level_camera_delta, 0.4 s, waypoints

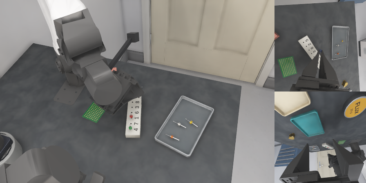R -143 494 138, 30 83 48, -88 4 47, 75. L -19 500 416, 42 90 10, 68 -25 -69, 7. Camera 579, -4 77 64, 100 5 0

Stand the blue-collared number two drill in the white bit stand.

R500500500 L481514518520523497493
